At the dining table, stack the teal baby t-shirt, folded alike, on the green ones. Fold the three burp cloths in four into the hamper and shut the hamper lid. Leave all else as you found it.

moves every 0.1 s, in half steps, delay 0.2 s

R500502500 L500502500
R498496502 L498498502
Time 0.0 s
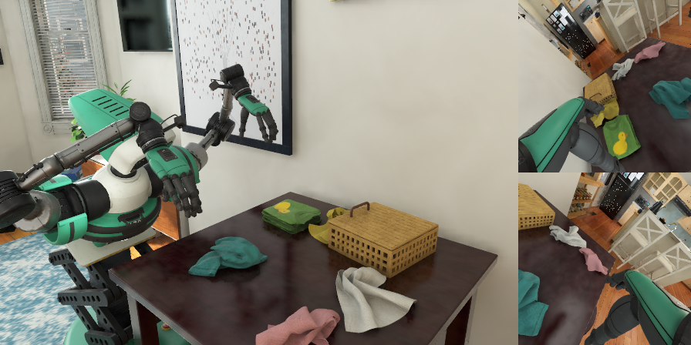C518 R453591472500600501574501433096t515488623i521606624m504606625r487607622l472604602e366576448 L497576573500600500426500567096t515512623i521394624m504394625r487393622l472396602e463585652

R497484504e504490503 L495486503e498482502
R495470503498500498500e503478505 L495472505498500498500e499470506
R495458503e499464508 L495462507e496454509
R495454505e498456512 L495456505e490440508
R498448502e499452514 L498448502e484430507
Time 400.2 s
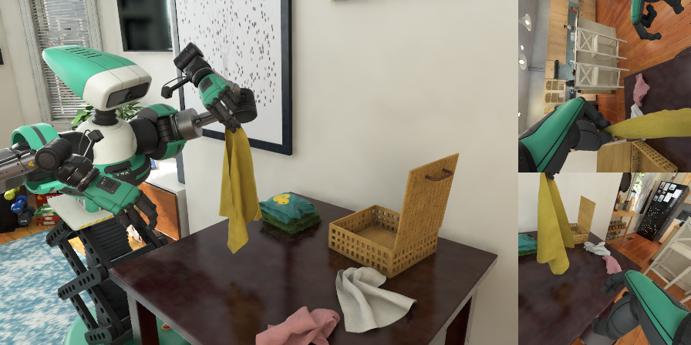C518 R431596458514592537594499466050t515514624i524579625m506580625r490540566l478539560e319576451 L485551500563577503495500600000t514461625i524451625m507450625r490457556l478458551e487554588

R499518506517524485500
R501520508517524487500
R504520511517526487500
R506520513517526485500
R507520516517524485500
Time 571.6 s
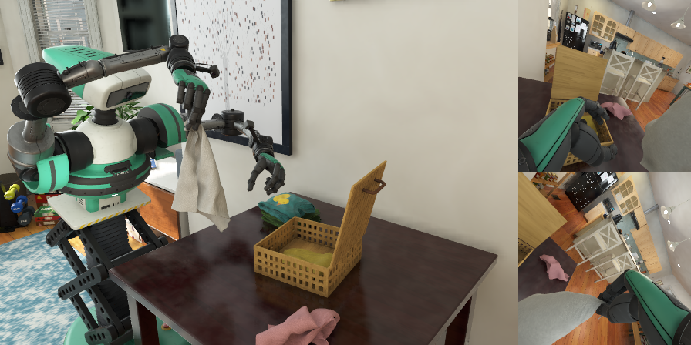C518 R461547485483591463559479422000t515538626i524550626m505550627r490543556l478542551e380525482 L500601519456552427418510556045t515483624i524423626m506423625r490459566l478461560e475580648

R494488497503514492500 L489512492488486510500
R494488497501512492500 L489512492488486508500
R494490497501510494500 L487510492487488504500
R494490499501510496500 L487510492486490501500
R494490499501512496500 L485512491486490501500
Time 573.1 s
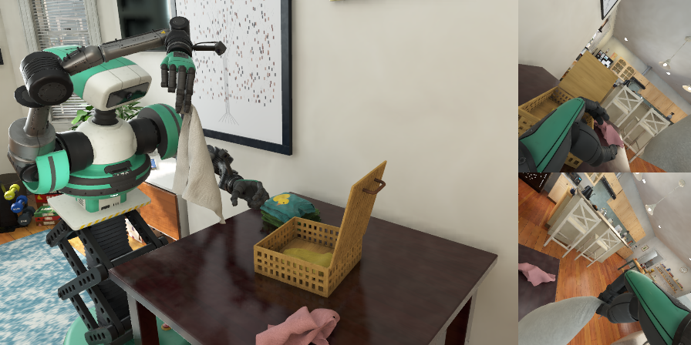C518 R457537483488595471524475406000t516538626i524550626m505550627r490543556l478542551e379520490 L489608511483511402403517519045t515483624i524423626m506423625r490459566l478461560e460619645

R496494497499510494500e499494514 L485514493486490499500
R496496497499508496500 L489510494490492500500
R496498499500504498500 L491508496494496501500
R498500500500502498500 L496506499496498501500
hold
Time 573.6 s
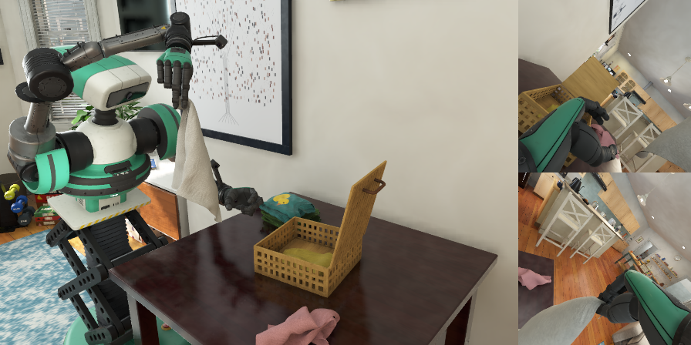C518 R456534482490596472514474404000t516538626i524550626m505550627r490543556l478542551e379518493 L486610509491498400402518508045t515483624i524423626m506423625r490459566l478461560e441636637

hold
hold
hold
hold
hold
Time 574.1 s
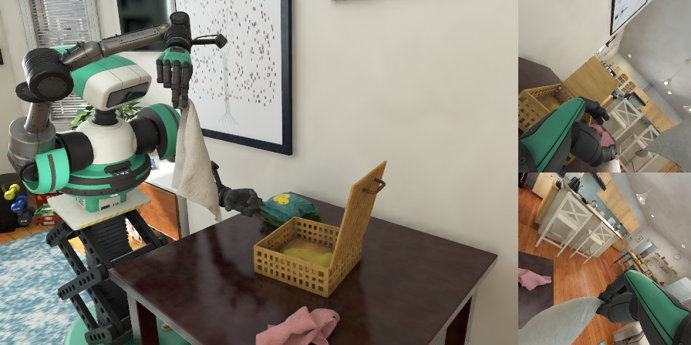C518 R456534482490596473513474404000t516538626i524550626m505550627r490543556l478542551e379518493 L486610509492497400402517507045t515483624i524423626m506423625r490459566l478461560e439638636

hold
hold
hold
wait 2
L498502498498504498500
L497502493497506493500
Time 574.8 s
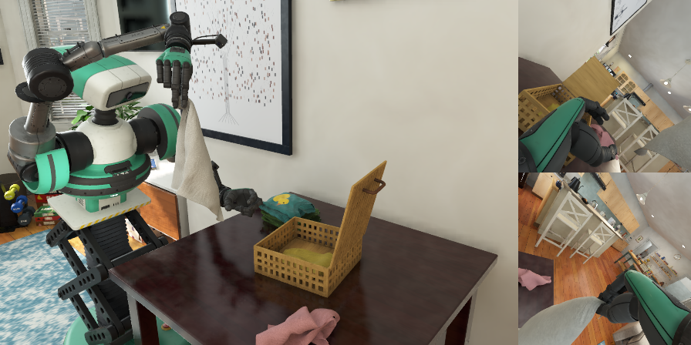C518 R456534482490596473513474404000t516538626i524550626m505550627r490543556l478542551e379518493 L485610509492497400402517507045t515483624i524423626m506423625r490459566l478461560e439638636

L497500491496508491500
L496500489496512491500
L496500489496514489500
L496500487494514487500
L495500485492516486500
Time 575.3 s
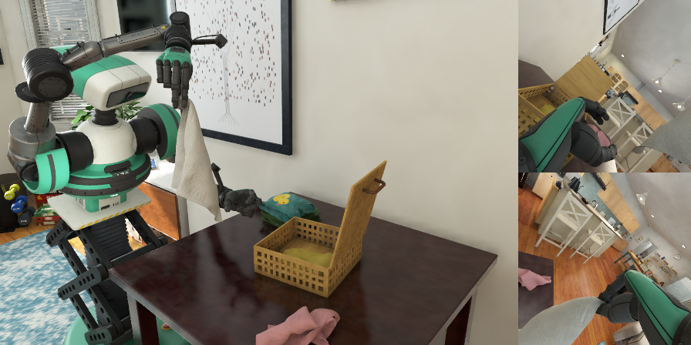C518 R456534482490596473513474404000t516538626i524550626m505550627r490543556l478542551e379518493 L485609507485495401404523513045t515483624i524423626m506423625r490459566l478461560e439639634

L495500485492516486500
L496498487494516487500
L496500487494516487500
L495500485494514487500
L495500485494514487500
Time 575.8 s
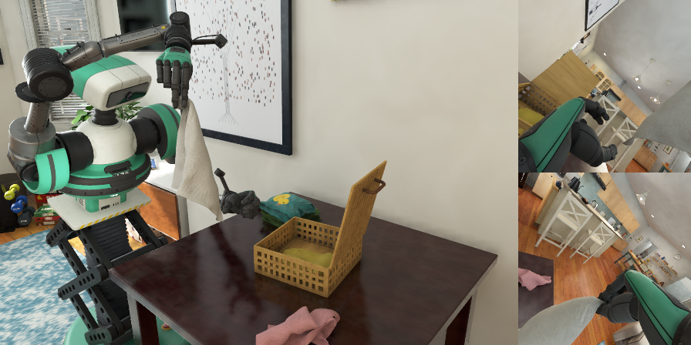C518 R456534482490596473513474404000t516538626i524550626m505550627r490543556l478542551e379518493 L483609504471492405409535524045t515483624i524423626m506423625r490459566l478461560e440641629

L495498485492516486500
L495498485492516486500
L495498485494516487500
L495498485494514487500e519500473
L496500487494514487500e515500472
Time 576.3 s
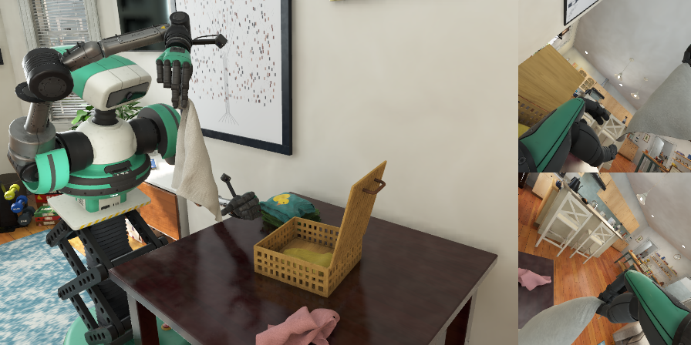C518 R456534482490596473513474404000t516538626i524550626m505550627r490543556l478542551e379518493 L481608500457490410419548534045t515483624i524423626m506423625r490459566l478461560e443642622

L496500489496512489500
L497500491496510491500
L497500491497508493500
hold
hold
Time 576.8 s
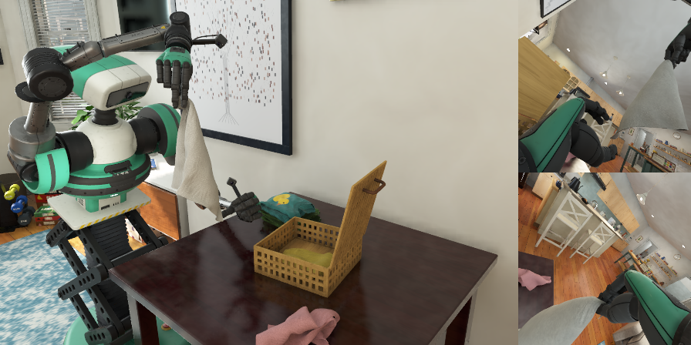C518 R456534482490596473513474404000t516538626i524550626m505550627r490543556l478542551e379517493 L479607496444492418431559541045t515483624i524423626m506423625r490459566l478461560e447642615

hold
hold
L496502497t500498500i500501500m500501500
L493502493t501494499i500504499m500503499r500500499l501500499
L490500488t500497500i500503500m500502500r500501500l501500500
L489498484t500497500i500502500m500502500
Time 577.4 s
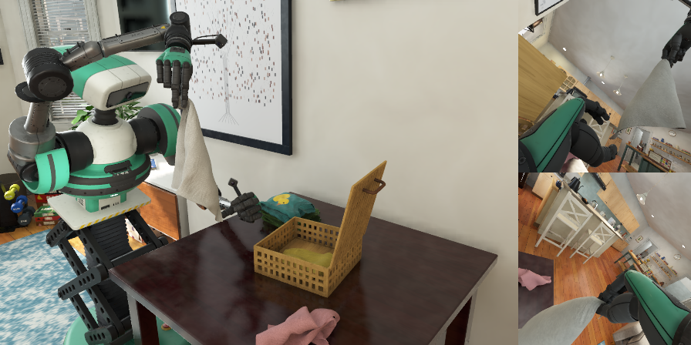C518 R456534482490596473513474404000t516538626i524550626m505550627r490543556l478542551e379517493 L479607496442492419432560542045t515483624i524423626m506423625r490459566l478461560e448642614

L485498481t500492499i500504499m500504499r500500498l500499498
L485500483t500499500i500501500m500501500r500499500l500499500
L487500483t500494499i500504499m500503499r500499499l500500499
L485500483t500504501i500499501m500500501r500500501l500500501
L485500483
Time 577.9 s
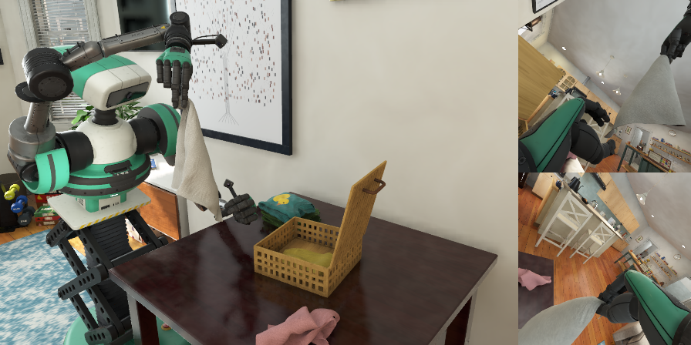C518 R456534482490596473513474404000t516538626i524550626m505550627r490543556l478542551e379517493 L476606492442492419432560542032t515475624i524428625m506428625r490460565l479461558e448643612

L487500483l500500501
L490500486
L492502490
hold
hold
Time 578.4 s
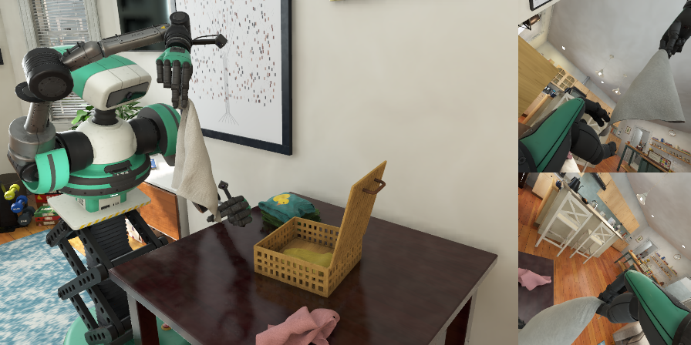C518 R456534482490596473513474404000t516538626i524550626m505550627r490543556l478542551e379517493 L472606487442492419432560542036t515478624i524427626m506428625r490460566l479461559e448643608

hold
Lt500497500i500503500m500502500
L500502500t500494500i500506500m500505500
Li500506500m500505500
Lt500495500i500507500m500505500
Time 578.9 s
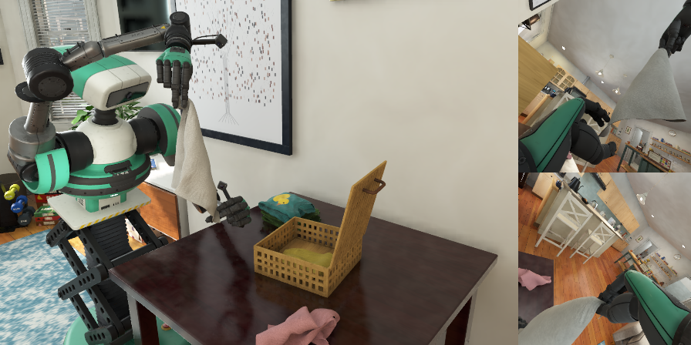C518 R456534482490596473513474404000t516538626i524550626m505550627r490543556l478542551e379517493 L471606486442492419432560542035t515478625i524428626m506428626r490460566l479461560e448643608

Lt500495500i500507500m500505500
Li500507500m500506500
Lt500496500i500507500m500506500
Lt500495500i500507500m500506500
Lt500495500i500507500m500506500
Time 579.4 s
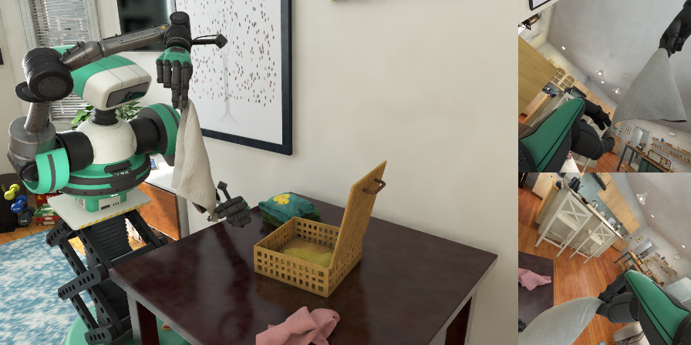C518 R456534482490596473513474404000t516538626i524550626m505550627r490543556l478542551e379517493 L472606486442492419432560542017t515470625i524439626m506437626r490460566l479461560e448643608

Lt500495500i500507499m500506500
Lt500495500i500508499m500506500
Lt499495500m500506500
Lt499494500m500506500
Lt500492499m500506499
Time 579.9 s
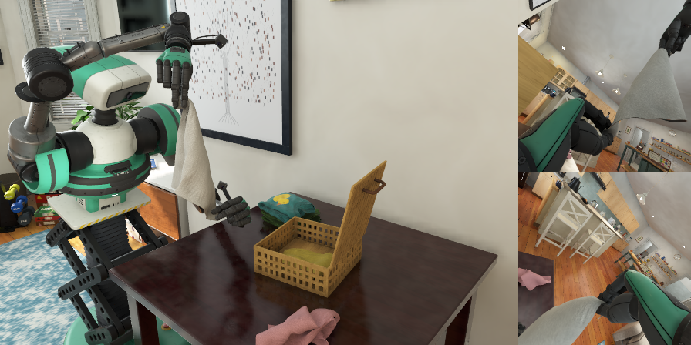C518 R456534482490596473513474404000t516538626i524550626m505550627r490543556l478542551e379517493 L472606486442492419432560542000t516463625i524449626m506446626r490460566l479461560e448643608

Li499503499m500502499
Lt502487496i498506498m499506497r500500499l500500499
Lt502481493i497509497m499509495r500500497l501500497
Lt503477491i496510496m499511494
Lr500500497l501499497
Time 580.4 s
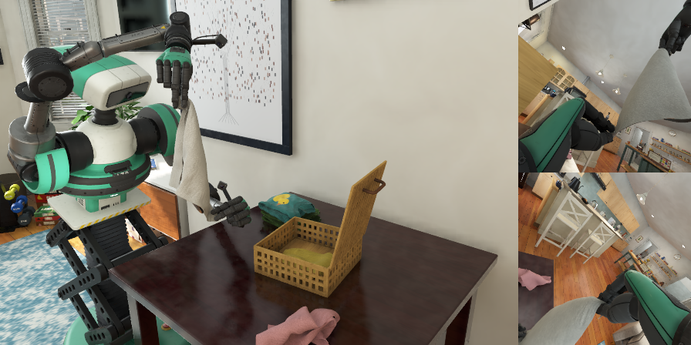C518 R456534482490596473513474404000t516538626i524550626m505550627r490543556l478542551e379517493 L472606486442492419432560542000t514462626i525451625m506449627r490460565l478461559e448643608

Lr500500497
Ll500500498
Lr500500497l500500498
Ll500500498
Lr500499497l500499498
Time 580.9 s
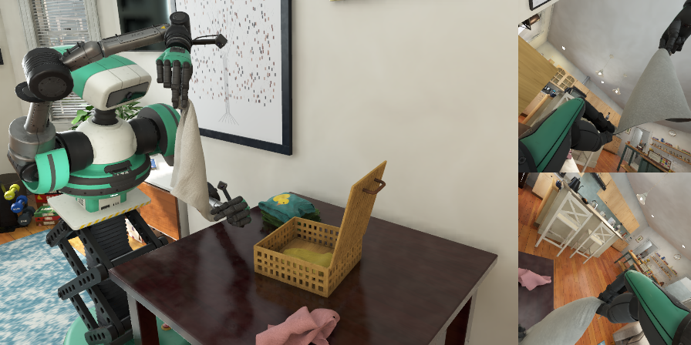C518 R456534482490596473513474404000t516538626i524550626m505550627r490543556l478542551e379517493 L472606486442492419432560542000t513461625i525452625m507451626r490460561l479460555e448643608

Ll500499498
Ll500499498
Lr500499499
Ll500499499
Lr499499499
